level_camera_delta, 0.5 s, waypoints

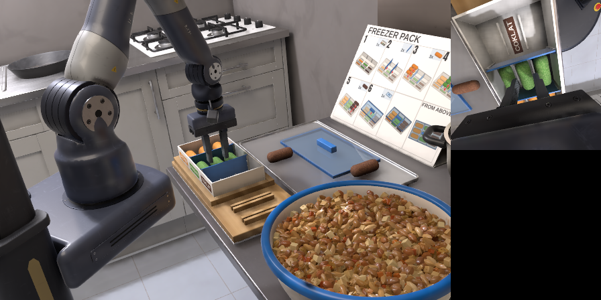R -93 513 1062, -1 100 0, -92 -1 -40, 32. Base. Camera 1347, -6 43 90, 99 14 0

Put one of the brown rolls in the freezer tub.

R540470516500544500511 B500500500
